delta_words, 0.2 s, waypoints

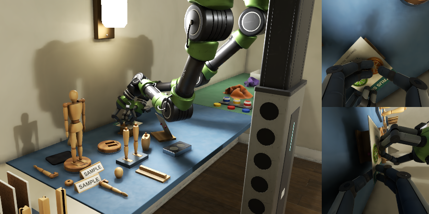R -170 547 1540, -48 29 -83, -14 -96 -25, 0, tips 0 -7 145, 12 8 146, -12 8 146. L -172 547 1466, -7 100 0, -99 -7 -15, 8, tips 0 13 130, 12 -12 131, -12 -12 131. Base. Camera 594, 1 29 96, 100 -3 0

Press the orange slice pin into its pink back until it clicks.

R left 2 down 1 tipaway 0t500506497i500495499m500497499 L up 7 near 1 tipnear 1 open 23t500511504i500488506m500488505 B500500500
